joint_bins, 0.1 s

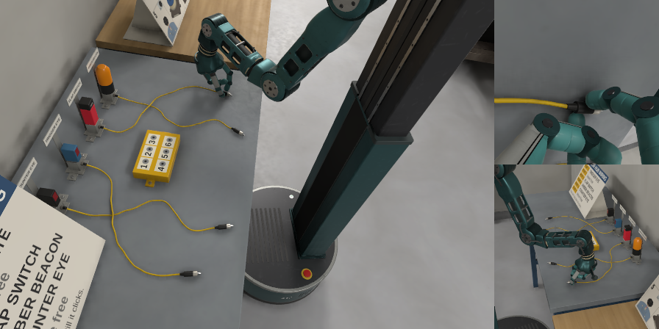R joints 48 15 91 4 -92 161, 303 -267 12, -39 19 -90, -79 43 43, 27, tips 0 30 106, 17 10 149, -14 8 152. Torso joints 751. Base. Camera 409 663 856, -16 -58 -80, -99 10 12

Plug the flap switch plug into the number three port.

128 128 129 128 127 128 60 128 128 128 128 128 128 126 129 128 128 128 128 128
